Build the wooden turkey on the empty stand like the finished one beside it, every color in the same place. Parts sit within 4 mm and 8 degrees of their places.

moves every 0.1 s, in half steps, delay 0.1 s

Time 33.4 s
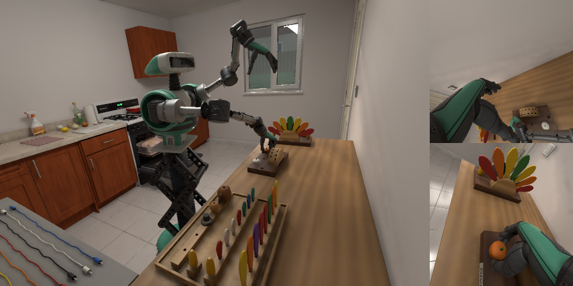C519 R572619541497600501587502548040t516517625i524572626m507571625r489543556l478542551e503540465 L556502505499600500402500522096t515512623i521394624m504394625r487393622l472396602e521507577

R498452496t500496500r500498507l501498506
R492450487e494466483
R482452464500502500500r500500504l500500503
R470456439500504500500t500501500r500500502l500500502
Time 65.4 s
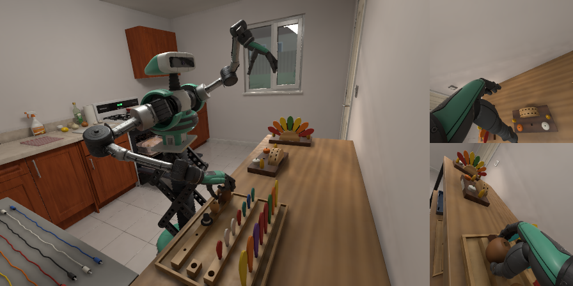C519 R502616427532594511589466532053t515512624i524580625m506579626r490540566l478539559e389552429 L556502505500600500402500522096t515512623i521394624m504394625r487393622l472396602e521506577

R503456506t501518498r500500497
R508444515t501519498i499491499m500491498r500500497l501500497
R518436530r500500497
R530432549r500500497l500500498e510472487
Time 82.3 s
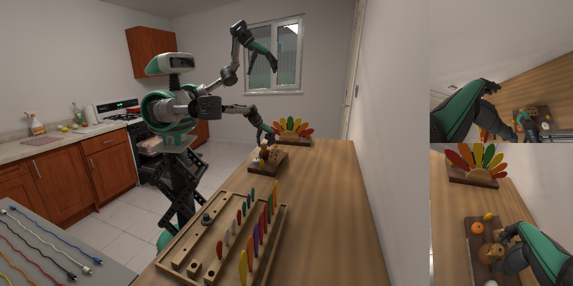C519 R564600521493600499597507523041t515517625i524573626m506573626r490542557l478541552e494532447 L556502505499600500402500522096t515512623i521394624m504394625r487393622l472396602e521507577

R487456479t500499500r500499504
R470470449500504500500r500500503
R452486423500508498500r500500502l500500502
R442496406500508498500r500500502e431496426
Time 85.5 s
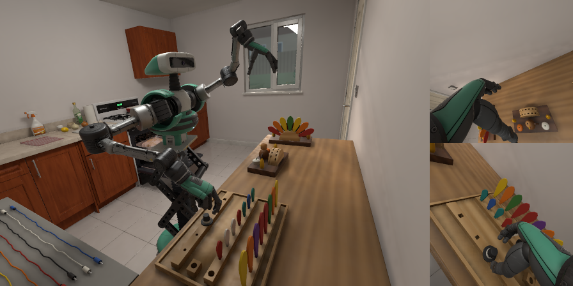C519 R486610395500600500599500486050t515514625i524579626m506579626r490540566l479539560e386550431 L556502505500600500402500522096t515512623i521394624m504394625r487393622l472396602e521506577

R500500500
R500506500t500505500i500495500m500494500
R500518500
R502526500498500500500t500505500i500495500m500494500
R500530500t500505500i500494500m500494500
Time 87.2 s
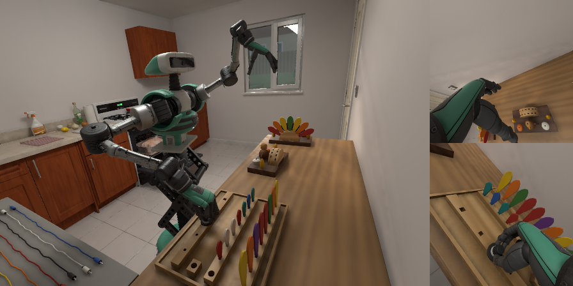C519 R486618395500600499599500486016t515529624i524561625m506560625r490540565l479539558e387549430 L556502505500600500402500522096t515512623i521394624m504394625r487393622l472396602e521506577

R500490500m499491496r500500497l501501497
R500472502e495502505
R508460513t502517495r500500497l500501498e495502505
R520458534e500498500
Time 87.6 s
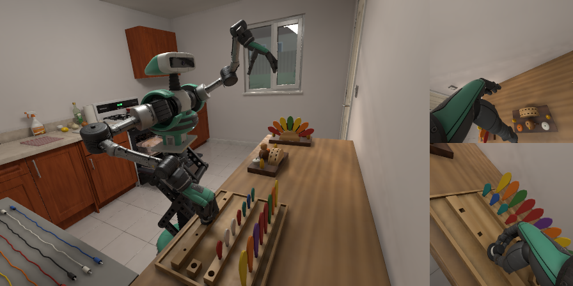C519 R486616395500600499599500486015t515530624i524561625m506560625r490540561l479540555e386549431 L556502505500600500402500522096t515512623i521394624m504394625r487393622l472396602e521506577

R535464558r500501497l500500498e505496495
R548472579e513494488
R555478588e524488479
R555482592500502500500r500501498l500501499e535488474
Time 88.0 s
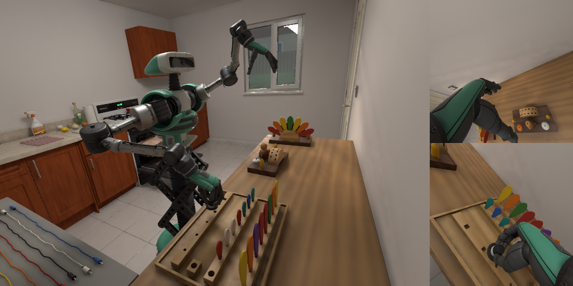C519 R492608406500600499599500486015t515530624i524561625m506560625r490541558l479540553e387549430 L556502505500600500402500522096t515512623i521394624m504394625r487393622l472396602e521506577

R558482594e541494471
R558480594e552494467
R556480594i498490497r499501499l500501499e564488464
R555480592502502500500e576482463
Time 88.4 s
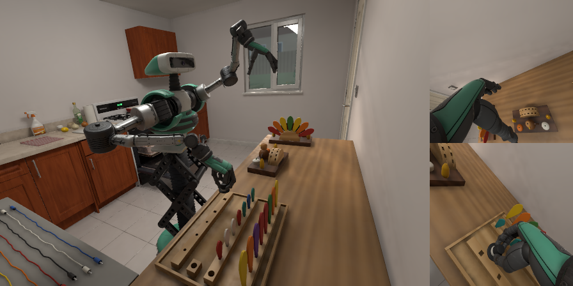C519 R505605426500600499599500486015t515530624i524561625m506560625r490542556l478541552e396547424 L556502505500600500402500522096t515512623i521394624m504394625r487393622l472396602e521506577

R557480592e586474461
R557480592500502500500e601470466
R556482594500502500500
R558480594
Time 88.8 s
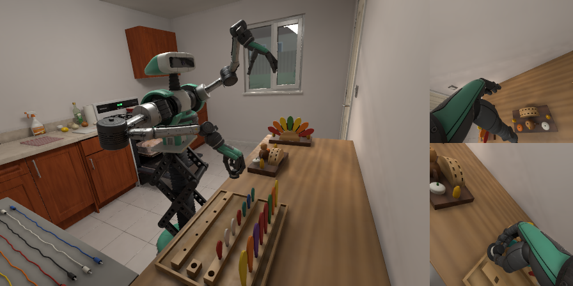C519 R516601446500600500599500485015t515530624i524561626m505560625r490542556l478542551e414542416 L556502505500600500402500522096t515512623i521394624m504394625r487393622l472396602e521507577

R558480594
R555480592500502500500e629456502
R557480592e629456519
R558480594e627458533
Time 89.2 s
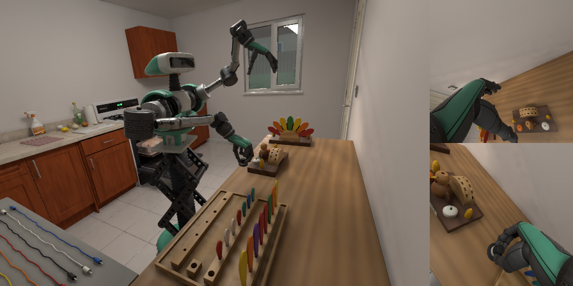C519 R528597465500600500599500484015t515530624i524561626m505560625r490542556l478542551e440534414 L556502505500600500402500522096t515512623i521394624m504394625r487393622l472396602e521506577

R556482594e618466542
R555480592500502498500e609470549
R557478592e604476560
R558480594e597478567
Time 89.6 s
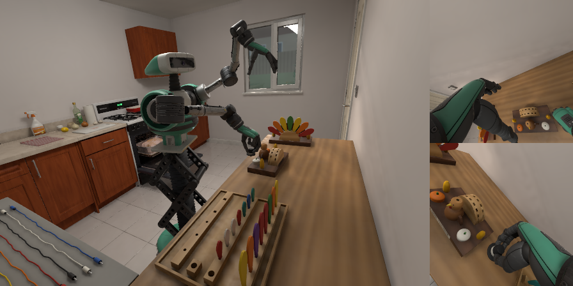C519 R541593485500600499598500483015t515530624i524561626m505560625r490542556l478542551e465526422 L557502505499600500402500522096t515512623i521394624m504394625r487393622l472396602e521507577

R556482594
R558478594
R555482592500502500500
R553486588e562490581
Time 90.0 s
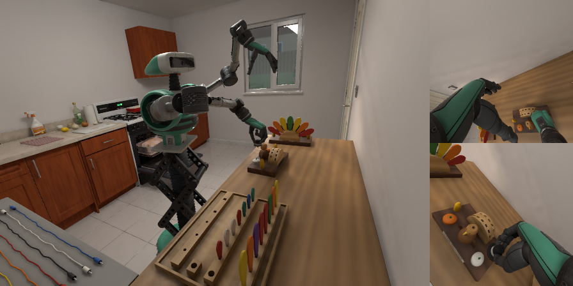C519 R553589505500600499598500482015t515530624i524561626m505560625r490542556l478542551e484522437 L556502505500600500402500522096t515512623i521394624m504394625r487393622l472396602e521506577

R543494571502502498500
R530506549
R515514524
R505508507
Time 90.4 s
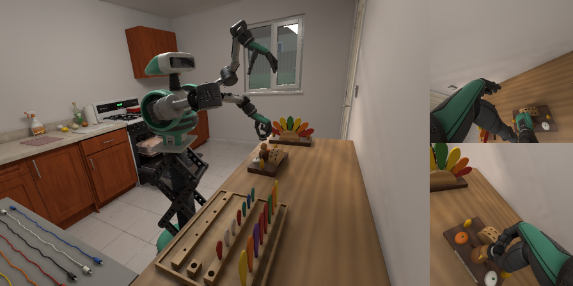C519 R562588520500600500598500481015t515530624i524561626m505560625r490542556l478542551e495522451 L557502505499600500402500522096t515512623i521394624m504394625r487393622l472396602e521506577

hold
hold
hold
R500500500
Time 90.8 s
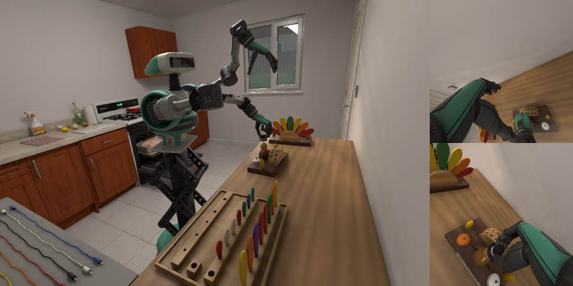C519 R563589521500600500598500481015t515530624i524561626m505560625r490542556l478542551e496523452 L556502505500600500402500522096t515512623i521394624m504394625r487393622l472396602e521506577

R500502500498500498500
R500502498496500497500
R500504498495500495500
R500506498
R500508500
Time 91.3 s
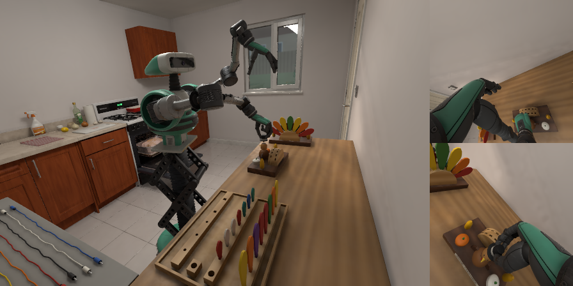C519 R563590521503600498598497481015t515530624i524561626m505560625r490542556l478542551e496523453 L556502505500600500402500522096t515512623i521394624m504394625r487393622l472396602e521506577

R500510500
R500512500
R500512500
R500510500
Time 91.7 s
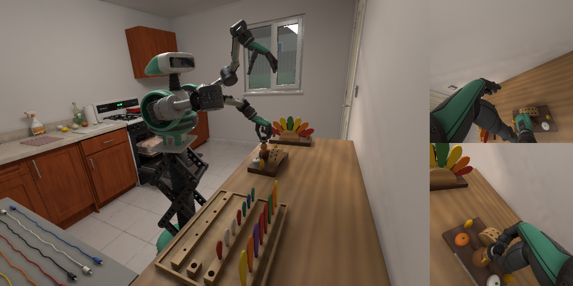C519 R563592521503600498598497481015t515530624i524561626m505560625r490542556l478542551e496524453 L556502505500600500402500522096t515512623i521394624m504394625r487393622l472396602e521507577

R500510500
R500510500
R498508500
hold
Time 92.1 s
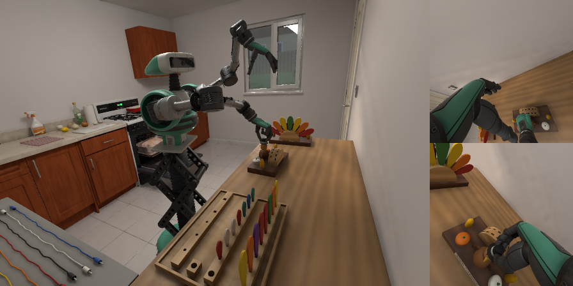C519 R563594521503600498598496481015t515530624i524561626m505559625r490542556l478542551e497525453 L556502505500600500402500522096t515512623i521394624m504394625r487393622l472396602e521506577

hold
R500502500
hold
Rt501508498i499495498m500496498
R500500500t500501500i500500501m500500501
Rt500499500i500501500m500501500
R500498500t500498500i500501500m500502500
Ri500502499m500502499
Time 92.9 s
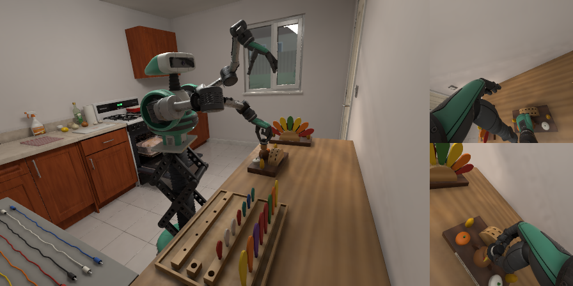C519 R563595521503600498598496481018t515529624i524562626m505560626r490542556l478542551e497525453 L556502505500600500402500522096t515512623i521394624m504394625r487393622l472396602e521507577

Rt500498500i500503500m500503500
R498488500t500492500i500510500m500510500r500500503l500499503
R498472500i500510500m500511500r500499503
R495460493t500495500r500498507l501498506
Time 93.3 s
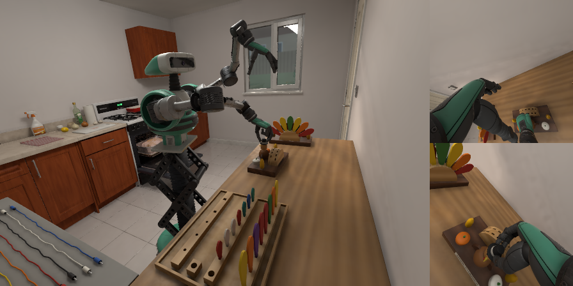C519 R563594521503600498598496481026t514525624i524566626m506565625r490542556l478542551e496525453 L556502505499600500402500522096t515512623i521394624m504394625r487393622l472396602e521507577

R487458477500502500500m501504500r500500504l501499503e481476476
R478468452r500500504l500500503e469478457
R469488423500504500500i499500500l500500502e454488437
R460502402500506500500r500500502e440500423
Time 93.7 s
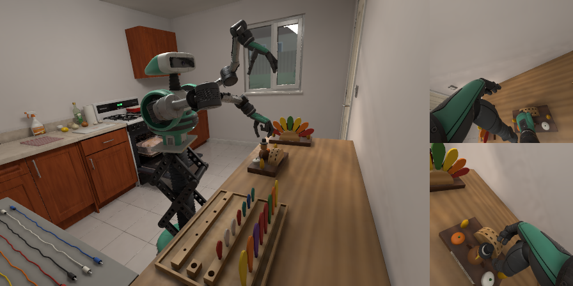C519 R560586516503600498598496480038t514520624i524574626m506573625r490541562l478540556e493521448 L556502505499600500402500522096t515512623i521394624m504394625r487393622l472396602e521506577

R457508394500506502500r500500502e430508418
R457508394500506502500l501500501e424510425
R457510394e415510428
R457510394500504502500r500499501e409516434
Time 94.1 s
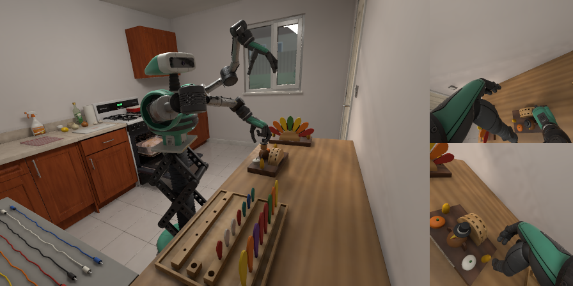C519 R552587494503600498597496476039t514520624i523573626m506574625r490541565l478540558e478522431 L556502505500600500402500522096t515512623i521394624m504394625r487393622l472396602e521506577

R457508394500506502500l500499501e404520441
R457510394500506502500e401526450
R457510396500506502500e398526458
R457510396500506500500e397528468
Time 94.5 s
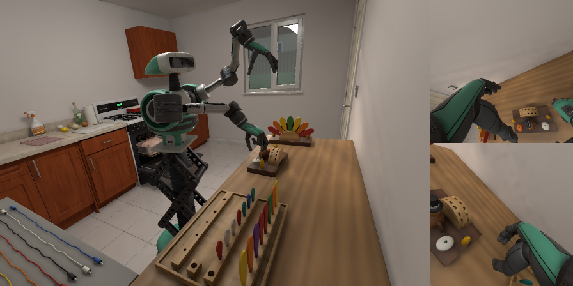C519 R543589472503600498596497473039t514520624i523573626m506574625r490540566l478539560e458526419 L556502505499600500402500522096t515512623i521394624m504394625r487393622l472396602e521507577

R459508396500506500500
R459508394500506502500
R457510394500506502500
R457508394500506500500
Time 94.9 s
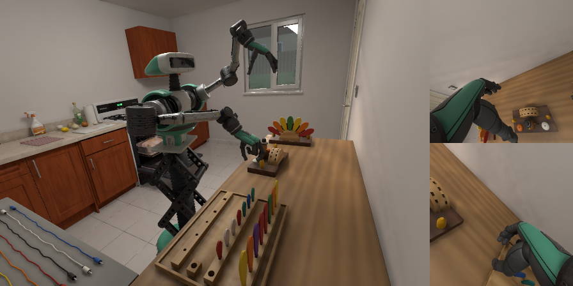C519 R534591450502600499595498468039t514520624i523573626m506574625r490540566l478539560e436533413 L556502505500600500402500522096t515512623i521394624m504394625r487393622l472396602e521507577

R459508394500506500500
R459510396500506502500
R457510396
R459508394500504500500
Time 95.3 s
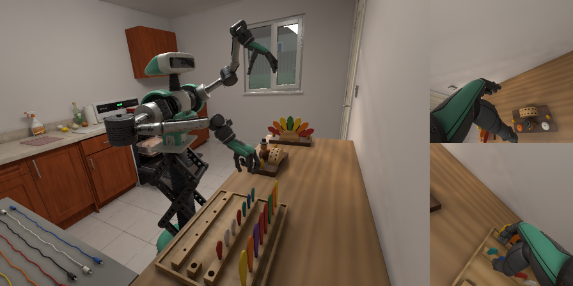C519 R525593427502600499593498464039t514520624i523573626m506574625r490540566l478539560e418540415 L556502505499600500402500522096t515512623i521394624m504394625r487393622l472396602e521507577

R459508394500506500500e450520516
R457510394500506502500e461522515
R459508394500506500500
R459510394500506500500
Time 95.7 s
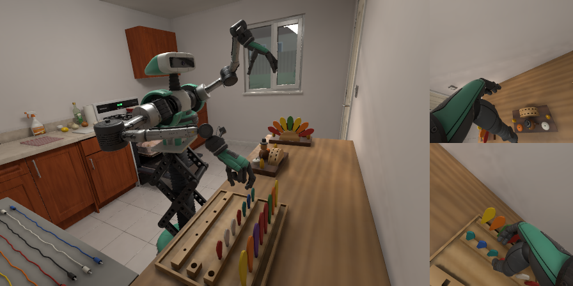C519 R516595405501600499592499461039t514520624i523573626m506574625r490540566l478539560e408544418 L556502505500600500402500522096t515512623i521394624m504394625r487393622l472396602e521506577

R459508394500506500500
R457510396500506502500
R459508396e502504500
R459510396500504500500e508504497
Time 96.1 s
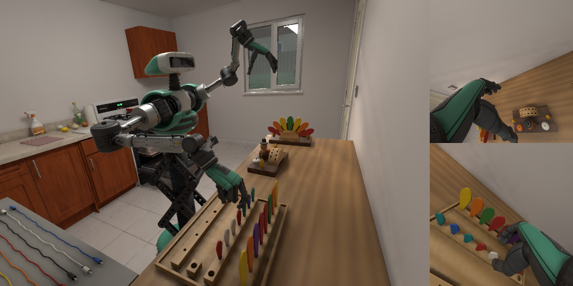C519 R508597382501600500590499457039t514520624i523573626m506574625r490540566l478539560e404545419 L556502505500600500402500522096t515512623i521394624m504394625r487393622l472396602e521506577

R462510400500506500500e515504494
R468514417e515498494
R477520444498504500500
R486520469
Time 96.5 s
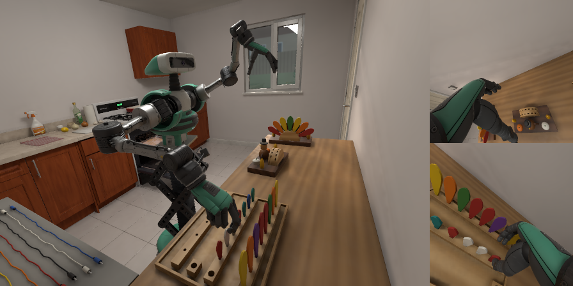C519 R500600362500600500589500454039t514520624i523573626m506574625r490540566l478539560e407546418 L556502505500600500402500522096t515512623i521394624m504394625r487393622l472396602e521507577

R495510489
hold
hold
hold
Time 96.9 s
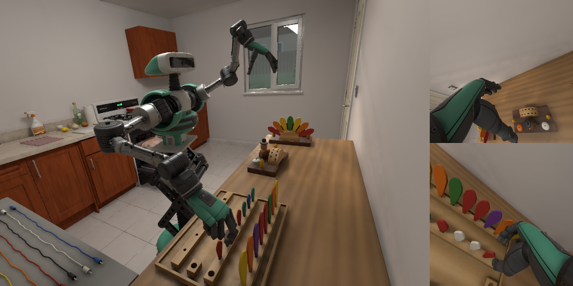C519 R498602358500600500588500453039t514520624i523573626m506574625r490540566l478539560e408545418 L556502505500600500402500522096t515512623i521394624m504394625r487393622l472396602e521506577

hold
R500514502500498500500t501505500i500494500m500495500
R500528502
R500536502498498500500t500505500i500494500m500495500
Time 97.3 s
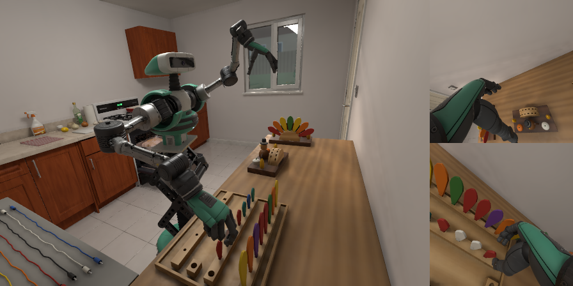C519 R498604358500600500589500454033t515522624i523570626m506571625r490540566l478539560e408545418 L556502505500600500402500522096t515512623i521394624m504394625r487393622l472396602e521506577

R502536500498498500500t500504500i500494500m500495500
R500530500t500504500i500494500m500495500
R500520500t500504500i500494500m500495500
Rt500504500i500494500m500495500
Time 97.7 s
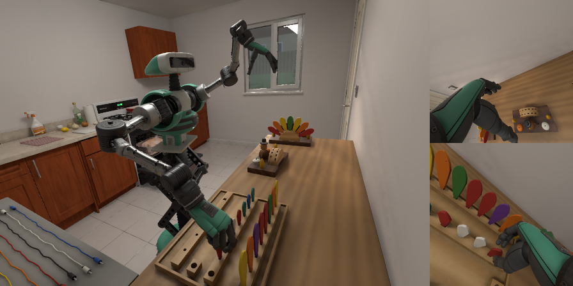C519 R498611358500600499589500455021t515528624i523563626m506565625r490540566l478539560e410545417 L556502505500600500402500522096t515512623i521394624m504394625r487393622l472396602e521506577

Rt500504500i500494500m500495500
Rt500504500i500494500m500495500
Rt500505500i500493500m500495500
Rt500505500i500494499m500495500
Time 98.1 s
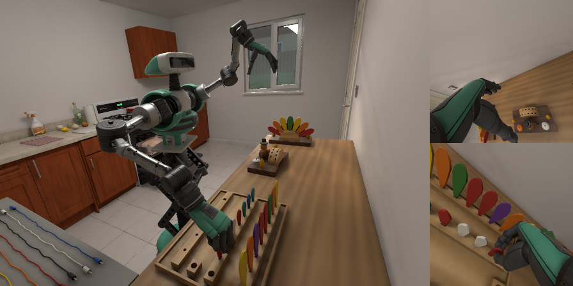C519 R498612358500600499589500455010t515532624i524556626m506559625r490540566l478539560e410545417 L556502505500600500402500522096t515512623i521394624m504394625r487393622l472396602e521506577

R500500500t500505500m500495500
Rt499500500m500494500
Rt500506498i499496499m500498499
Rt502516494i498492497m499495496r500500498l501501498
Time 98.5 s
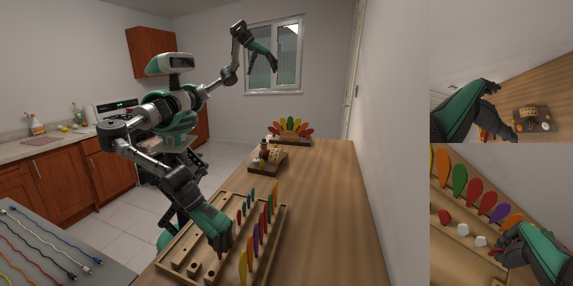C519 R498612358500600499589500455004t515534625i524552626m507553626r490540566l478539560e410545417 L556502505500600500402500522096t515512623i521394624m504394625r487393622l472396602e521506577

Rt503525490i497488495m499492494r500500497
Rt503526489i497487494m499490494l501501497
R500496500i496486494r500500497
R500480500r500500497l501500498
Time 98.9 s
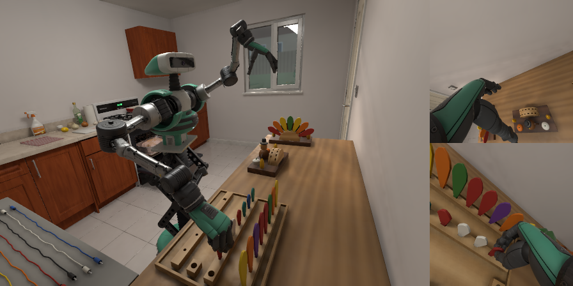C519 R498612358500600499589500455000t515536624i525551625m506553624r490540563l479540557e410545417 L556502505500600500402500522096t515512623i521394624m504394625r487393622l472396602e521506577

R500462502l500500498
R500446502r500500497l500500498
R500434502
R501418506r500501497l500501498
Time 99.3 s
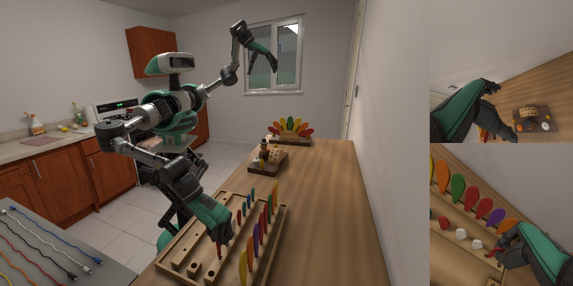C519 R498604358500600499589499455000t515537624i523551626m506553624r490540560l479540554e408545418 L556502505500600500402500522096t515512623i521394624m504394625r487393622l472396602e521506577

R506410513e494502503
R519422542502500500500e494506503
R537444572r500501498l500501498e494502503
R545468591502502500500e494502503
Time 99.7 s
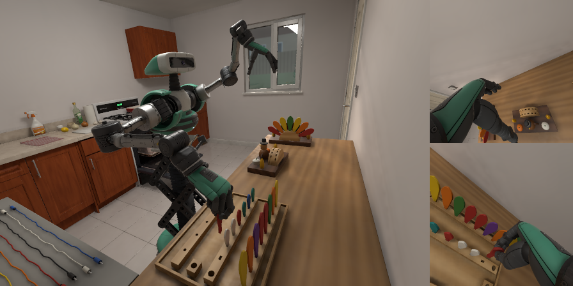C519 R501587364501600499589499455000t515537624i523551626m506553624r490541558l478541553e407545418 L556502505500600500402500522096t515512623i521394624m504394625r487393622l472396602e521506577

R550484599504502500500
R550496601r500502499
R550500601504500498500
R548500601504502498500
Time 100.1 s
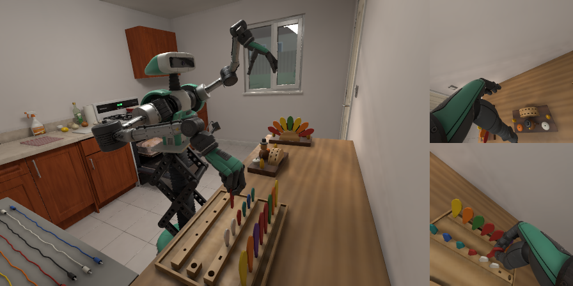C519 R511584385501600501589499454000t515537624i523551626m506553624r490543556l478542551e407544418 L556502505500600500402500522096t515512623i521394624m504394625r487393622l472396602e521506577

R548500601504502498500
R550498601504502498500
R550500601506500499500
R550500601506500499500
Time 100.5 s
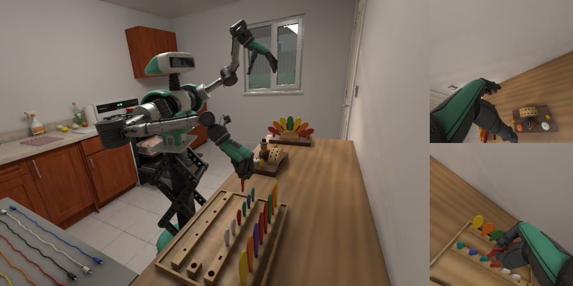C519 R522584406503600503588499453000t515537624i523551626m506553624r490543556l478542551e412541416 L556502505500600500402500522096t515512623i521394624m504394625r487393622l472396602e521506577

R550500601504502498500
R550498599
R550498599504502498500
R550498601e578468497 Le500500500
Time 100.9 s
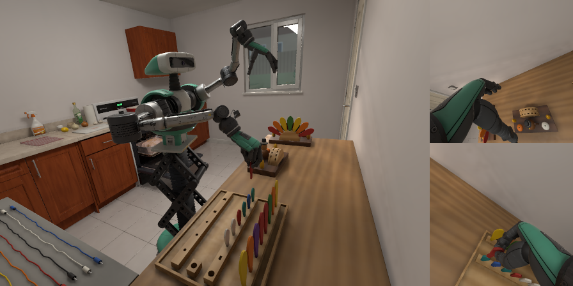C519 R533584427504600506588499452000t515537624i523551626m506553624r490543556l478542551e424537414 L556502505500600500402500522096t515512623i521394624m504394625r487393622l472396602e521506577

R548500601504502498500
R550496599
R548500601504502500500
R550498599504500498500
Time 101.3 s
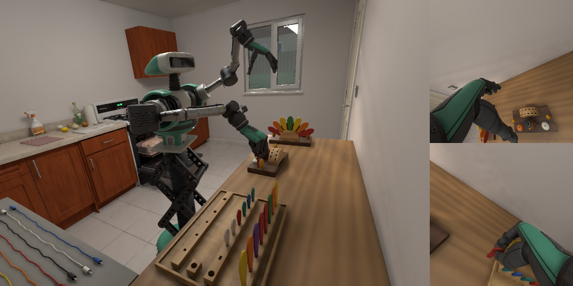C519 R543584449505600508587499451000t515537624i523551626m506553624r490543556l478542551e441531414 L556502505500600500402500522096t515512623i521394624m504394625r487393622l472396602e521506577

R550500599504500498500e594474531
R550498599504502498500e596470541
R550498601504502498500t504524490m499491496
R550500601504502498500
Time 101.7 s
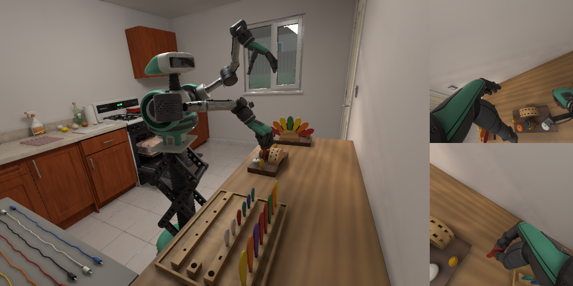C519 R554585470507599511586500450000t515537624i523551626m506553624r490543556l478542551e461525420 L556502505500600500402500522096t515512623i521394624m504394625r487393622l472396602e521506577

R550498601
R548500599504502498500e583490567
R548498599e575492569
R548498595504500498500e567496570
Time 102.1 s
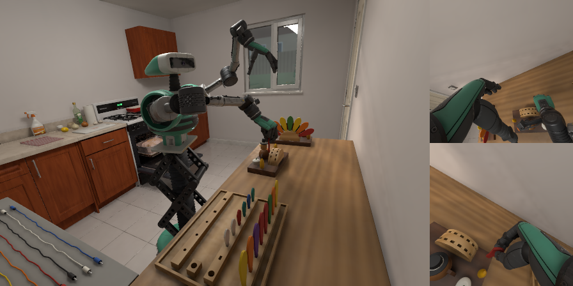C519 R564584492508599513586500449000t515537624i523551626m506553625r490543556l478542551e480523433 L556502505500600500402500522096t515512623i521394624m504394625r487393622l472396602e521507577

R543502587504500498500e559504569
R532512561
R516526530
R505516507
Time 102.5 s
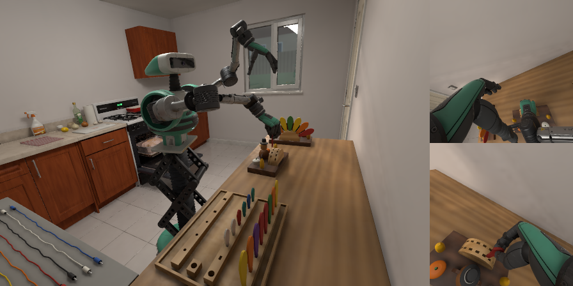C519 R572587508508599515586500449000t515537624i523551626m506553625r490543556l478542551e492523446 L557502506499600500402500522096t515512623i521394624m504394625r487393622l472396602e521507577

hold
R498500498
hold
R500500502500502500500
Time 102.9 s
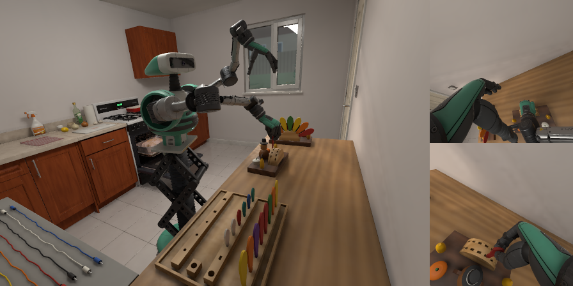C519 R572588508509598515586500449000t515537624i523551626m506553625r490543556l478542551e493524447 L556502505500600500402500522096t515512623i521394624m504394625r487393622l472396602e521507577

R500502502500506498500
R500504502497510494500
R498506502497514494500
R498506502497514494500
